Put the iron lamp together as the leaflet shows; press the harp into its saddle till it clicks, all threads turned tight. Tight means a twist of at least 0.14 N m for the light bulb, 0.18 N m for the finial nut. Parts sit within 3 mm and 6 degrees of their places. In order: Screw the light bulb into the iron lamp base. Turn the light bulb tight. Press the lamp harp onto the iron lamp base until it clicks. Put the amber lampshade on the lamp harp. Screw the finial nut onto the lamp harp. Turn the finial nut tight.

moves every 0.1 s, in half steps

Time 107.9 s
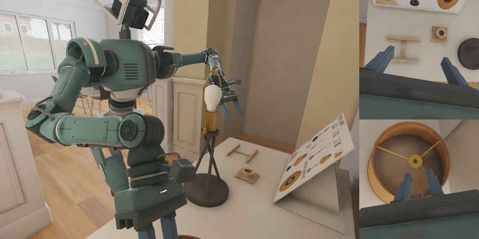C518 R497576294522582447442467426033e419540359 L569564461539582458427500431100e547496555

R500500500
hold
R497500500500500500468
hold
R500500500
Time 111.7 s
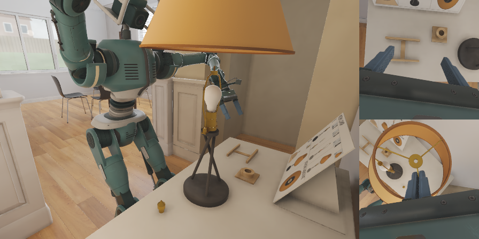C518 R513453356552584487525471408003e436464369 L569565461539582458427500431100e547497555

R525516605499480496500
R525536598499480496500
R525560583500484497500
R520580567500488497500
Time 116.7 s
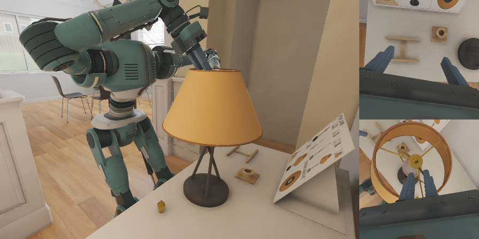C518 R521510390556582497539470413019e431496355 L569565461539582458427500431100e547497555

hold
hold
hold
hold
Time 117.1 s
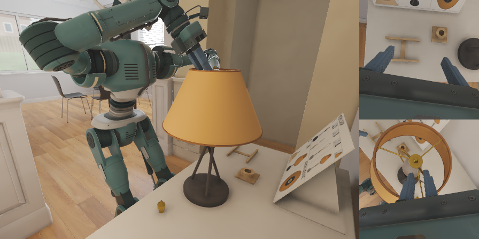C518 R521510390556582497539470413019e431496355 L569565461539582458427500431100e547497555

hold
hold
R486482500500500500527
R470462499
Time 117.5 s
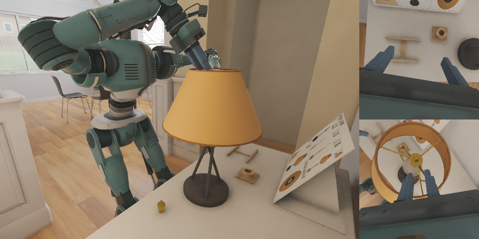C518 R519507390556582497539470413028e431495355 L569565461539582458427500431100e547497555

R449446497
R433448491503502500500
R415472480506506501500
R408506470507510503500
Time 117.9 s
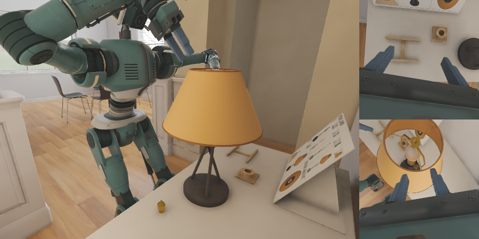C518 R503499387557582498537472411046e420492353 L569565461539582458427499431100e547497555

R412540466510512503500
R422564467511512502500
R439582470511510502500
R453590475510510503500
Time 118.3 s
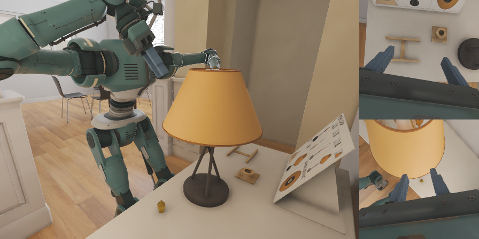C518 R488514380556583499529480407046e399501351 L569565461539582458427499431100e547497555

R465598478510512503500
R472602481510512503500
R477604482508510501500
R483604483507508503500
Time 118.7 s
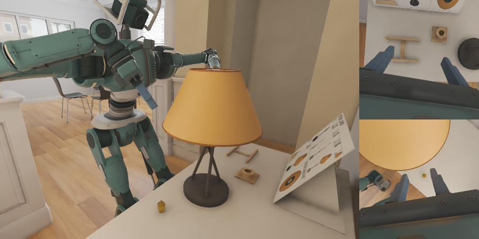C518 R482536375554584500522486403046e383508355 L569565461539582458427499431100e547497555

R487604485507508503500
R490604485508510501500
R492604486507510500500
R492604486506510501500e487512506
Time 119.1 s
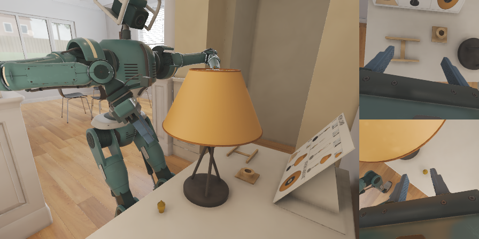C518 R480559372553584501516492402046e377512357 L569565461539582458427500431100e547497555

R492602486507510503500
R491604484507510503500
R490608485507508500500
R492604486507508500500
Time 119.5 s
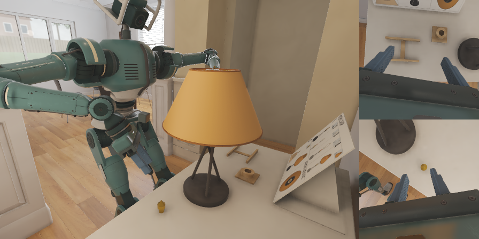C518 R478582369553585503509497400046e376516358 L569565461539582458427500431100e547497555

R499600488506508501500
R509592491504506502500
R517572496
R520552498500502500500
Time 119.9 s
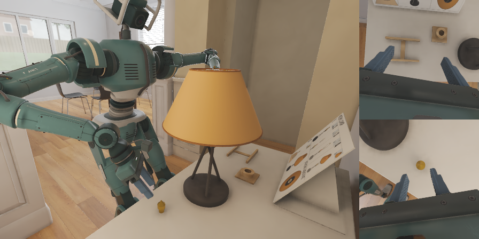C518 R481600368552585503506500400046e381524357 L569565461539582458427500431100e547497555

R513526498
hold
R500498500
hold
R502502499
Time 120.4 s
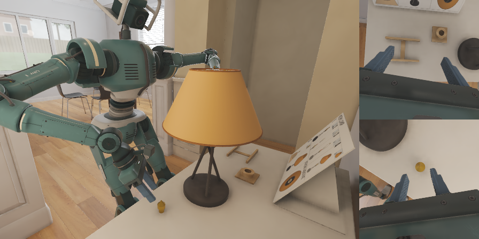C518 R482602368552585503506500400046e383527357 L569565461539582458427500431100e547497555

R508518497500502500500e515504497
R516536498
R523546498500502500500
R526550499
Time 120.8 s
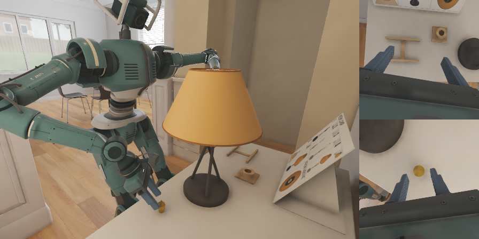C518 R486610367552585502504500400046e388530357 L569565461539582458427500431100e547497555

R523542498500502500500
R517532500
R510518500
hold
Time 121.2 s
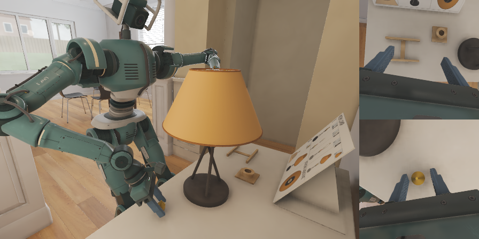C518 R489615367552585502504500400046e393535358 L569565461539582458427500431100e547497555

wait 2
R500498500500500500474
hold
R500500500
hold
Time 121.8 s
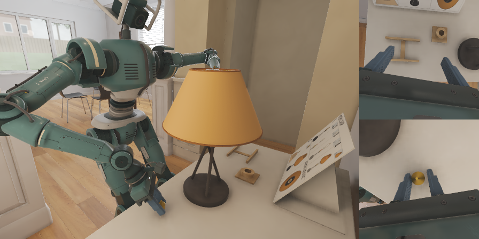C518 R489615367552585502504500400028e393535358 L569565461539582458427500431100e547497555

hold
hold
hold
R500500500500500500495
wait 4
R500480500
R497458500
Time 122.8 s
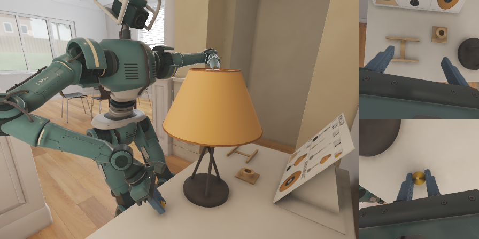C518 R489614367552585502504500400025e393534358 L569565461539582458427500431100e547497555

R487434499
R476420500
R467408499
R464402501501502502500
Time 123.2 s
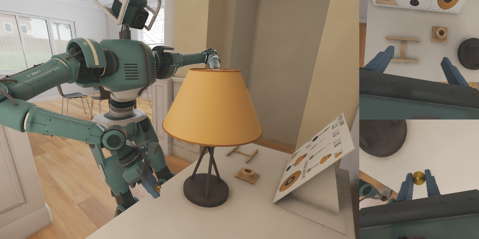C518 R484597367552585502503500400025e385525357 L569565461539582458427500431100e547497555

R470398502
R479396505500504500500
R489394505500506500500
R497394507500506500500
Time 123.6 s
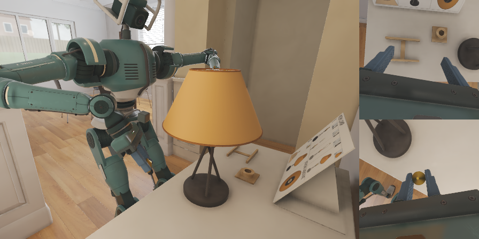C518 R479578367552585500501500400025e376516358 L569565461539582458427500431100e547497555

R506392508501506502500
R513392508501508502500e515478490
R517394510500508500500e522478487
R519396509500506500500
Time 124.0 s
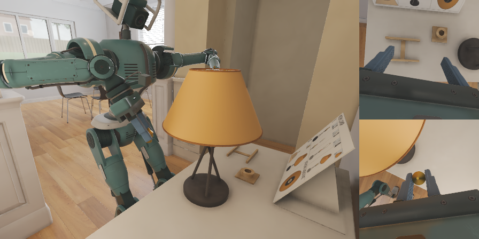C518 R481551369552585497494500400025e379511356 L569565461539582458427500431100e547497555

R516396508500506500500
R517396507500508500500
R519394509500508500500
R520396511500508500500
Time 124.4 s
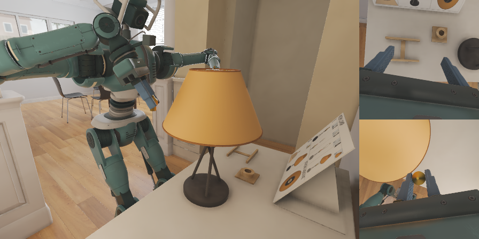C518 R485528371552586494489500401025e389507353 L569565461539582458427500431100e547497555

R524398513500508500500e562460488
R528396515500508500500
R537402521500510500500
R548408527500510500500
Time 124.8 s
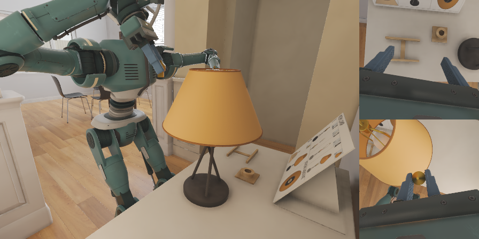C518 R491506375551586491482500402025e404497351 L569565461539582458427500431100e547497555

R560424533500510500500
R572438542500510500500
R583462549499510498500
R587484551500508497500
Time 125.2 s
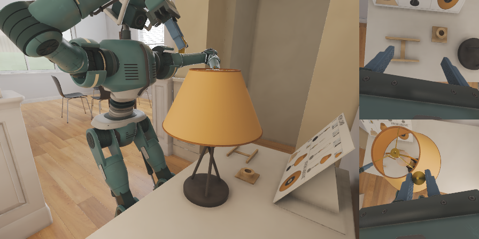C518 R506493384550586487475500403025e426487355 L569565461539582458427500431100e547497555

R581508548500506497500
R572524542499504498500
R555530532
R535528522502502499500
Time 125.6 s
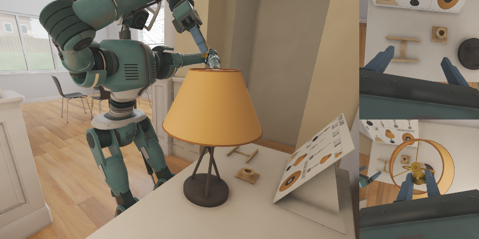C518 R521496393550585485471500404025e440485361 L569565461539582458427500431100e547497555

R516516508
R504506502
hold
hold
R500500500
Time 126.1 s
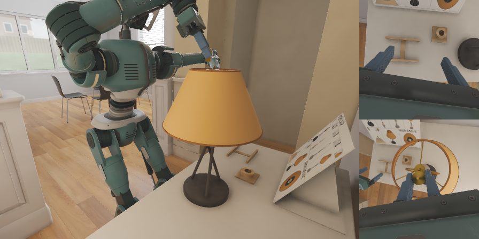C518 R523498394550585485471501404025e442486361 L569565461539582458427500431100e547497555

R504502499
R509502499
R510504497
R509504499
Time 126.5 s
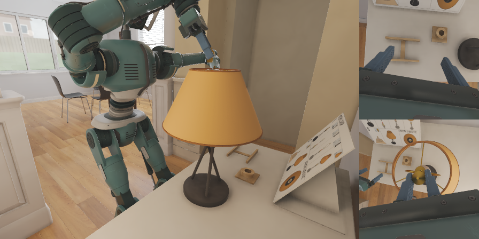C518 R525499394550585485471501404025e443486362 L569565461539582458427500431100e547497555

R508502497
R509502496
R510502497
R510504497
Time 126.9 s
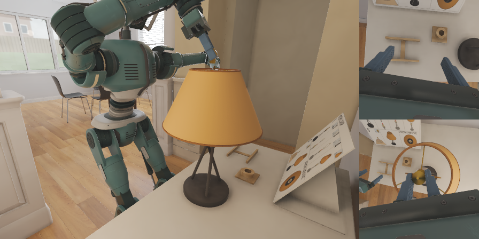C518 R527499393550585485471501404025e444486362 L569565461539582458427500431100e547497555

R509504499
R507506500
R504508499
R502510499
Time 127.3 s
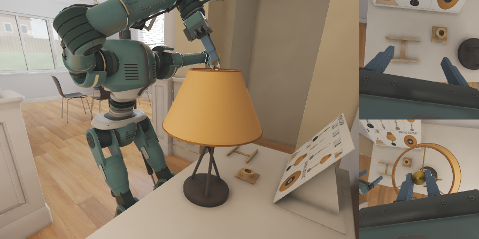C518 R528501393550585485471501404025e444487362 L569565461539582458427500431100e547497555

R500510500
R500510500
R500510500
R500508500
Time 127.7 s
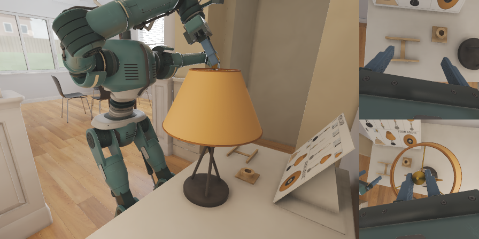C518 R528503393550585485471501404025e444488362 L569565461539582458427500431100e547497555

R500504500
R500500500
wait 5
R500500500500500500514
hold
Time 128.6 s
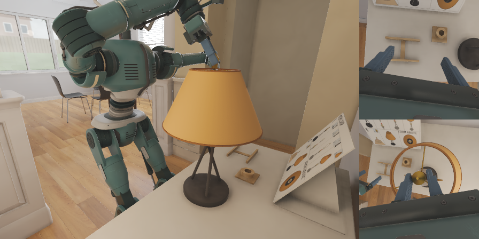C518 R528503393550585485471500404035e444488362 L569565461539582458427500431100e547497555

hold
hold
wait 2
R498500501491470521507
R497500500482436544500
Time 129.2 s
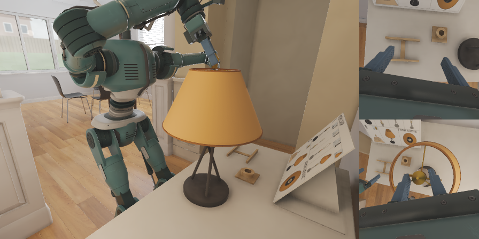C518 R528503393546588487479496402042e445487363 L569564461539582458427500431100e547497555

R498498501482418554500e543462540
R497498502489414554500e536440548
R494496502496412550500e529428555
R496494501502408545500e531432564
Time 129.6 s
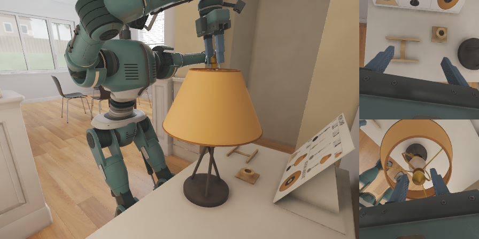C518 R527503393512599497543492410046e453476373 L569565461539582458427500431100e547497555

R497496500501406526500e521456547
R500498500500400507500
R499502498499398498500
R499502498500398497500e499496498
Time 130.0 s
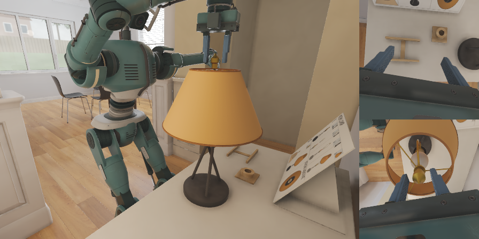C518 R527502393500600500592500462046e457471378 L569565461539582458427500431100e547497555

R502504499500396497500
R500502500500396497500e500502497
R500504500502398499500
R500504500499398498500e498496501
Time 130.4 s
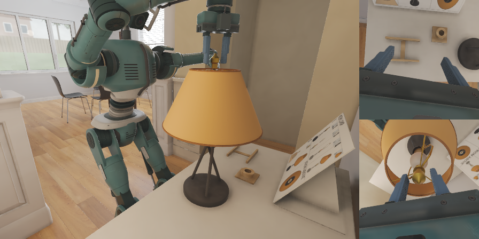C518 R527503393500600501593500536046e456472378 L569565461539582458427500431100e547497555

R500504500499396498500
R500500500500396497500
R500502500502398499500e503508498
R500502500499404498500
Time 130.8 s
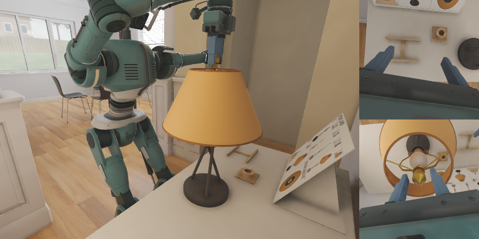C518 R527504393500600501550499587046e457472378 L569565461539582458427500431100e547497555

R500502500499440498500
R500502500500478500500
hold
R500500500500500500500
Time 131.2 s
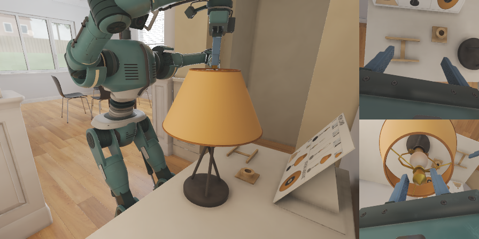C518 R527504393500600500516500599046e457473377 L569565461539582458427500431100e547497555

R500500500500500500473
R501500502
R502500503500508500500
R500500503500546500500
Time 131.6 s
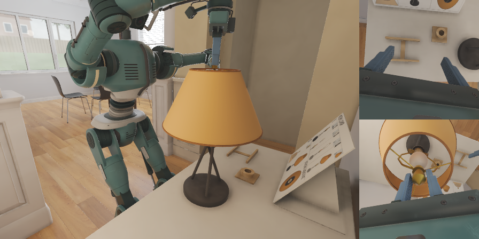C518 R527504393500600500518500598026e457473378 L569565461539582458427500431100e547497555

R500500503500586500500
R500500503500604503500
R500500503500610503500
R500500503500608503493e493482507
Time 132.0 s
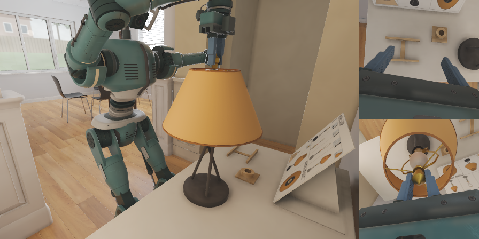C518 R527504393500600500571500571025e456471378 L569565461539582458427500431100e547497555

R501500504501610502504
R501500504500610503500
R501500504500608503500
R501500504501608502500
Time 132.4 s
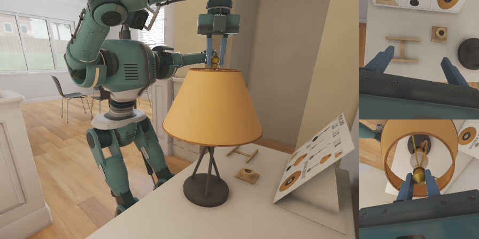C518 R527504393500600499599500486025e455468379 L569565461539582458427500431100e547497555

R501500504501608502500
R503500505502608503500
R503500505502610503500e500482514
R503500505500612503500
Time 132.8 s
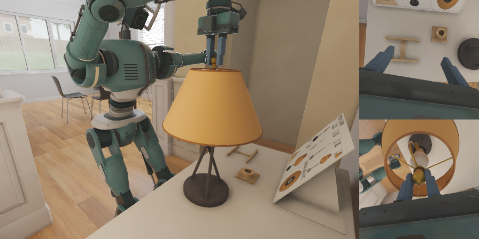C518 R527504393500600500558500419025e454465381 L569564461539582458427500431100e547497555

R502500503500608503500
R502500503501610502500
R503500505501610502500
R505500504501610502500
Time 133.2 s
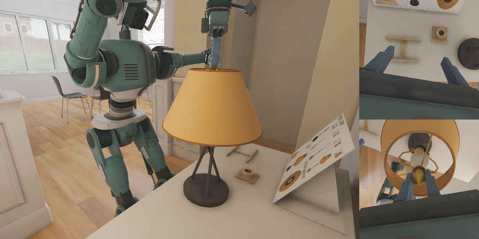C518 R526504393500600499481499402025e453462383 L569564461539582458427500431100e547497555

R504500502501608502500e499482516
R504500502501610502500
R504500502501610502500
R504500502500608503500
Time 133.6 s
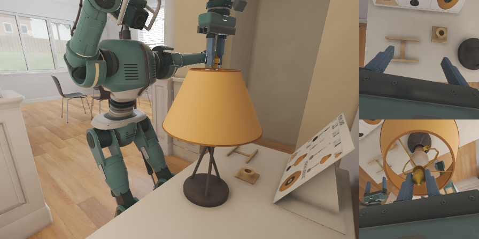C518 R526504393500600500416500446025e452458385 L569564461539582458427500431100e547497555

R504500502500610503500
R504500502500610503500e499480523
R504502502500610503500
R501502502500612503500
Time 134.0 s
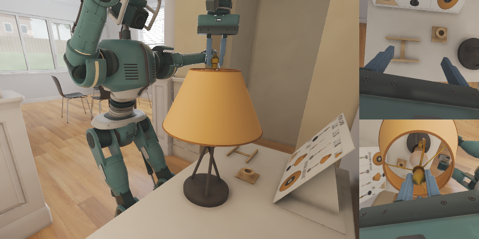C518 R527504393500600500403500525025e452454389 L569564461539582458427500431100e547497555

R501500502500610503500e501494512
R501502502501608504500
R501502502502602503500
R502500503501564502500
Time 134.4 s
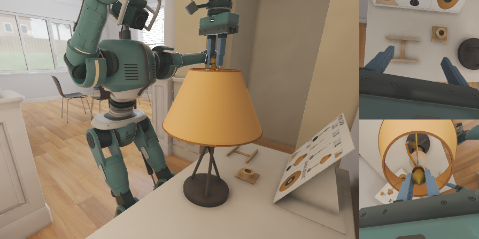C518 R527504393501600500450501587025e451452392 L569565461539582458427500431100e547497555

R502500503501522502500
hold
hold
R501500502500500500500
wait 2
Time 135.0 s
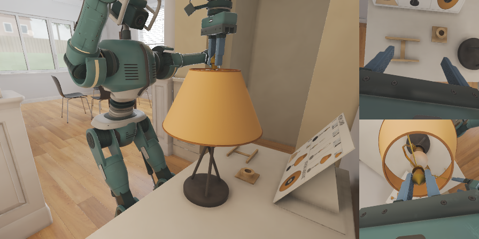C518 R527504393500600499460501592025e451452393 L569565461539582458427500431100e547497555

hold
R501500502503452500510
R501500504502406499509
R500500503502388499500
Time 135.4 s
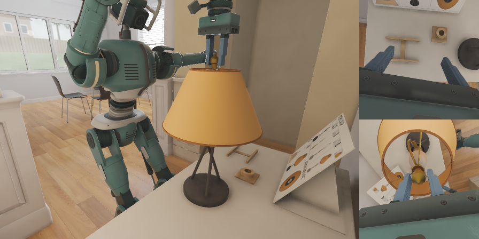C518 R527504394500600500425500566034e452454391 L569565461539582458427500431100e547497555

R499500498500388497500
R500500497500390497500
R500500500499390498500
R500500500500390497500e504512488
